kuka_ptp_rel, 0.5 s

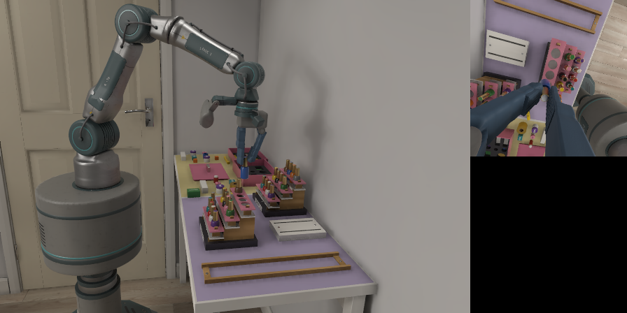R joints 52 22 94 -1 65 -118, 356 -430 1006, -4 1 -100, -91 41 4, 13. Torso joints 100. Base. Camera -228 -1253 1305, 54 80 -28, 83 -55 3

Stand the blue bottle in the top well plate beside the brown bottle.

PTP_REL {A1 1.14, A2 1.66, A3 3.73, A4 -0.30, A5 -5.41, A6 -2.53}
GRIP(0.2)
